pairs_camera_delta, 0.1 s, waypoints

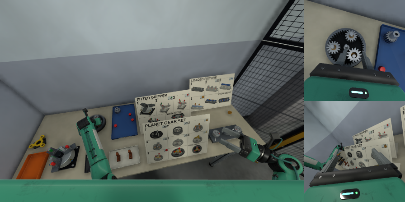R 342 163 531, -79 -39 48, 58 -23 78, 110. L -431 165 880, -16 13 98, 96 -20 18, 46. Base. Camera 834, 0 -67 -75

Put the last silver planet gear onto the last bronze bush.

R: rotation rx=+0.1 ry=+0.0 rz=+0.0 | L: position x=+2 y=+2 z=+0 rotation rx=-0.1 ry=+0.0 rz=+0.0 grip=-10 | base forward=+0 left=+0 turn_left=-0.1
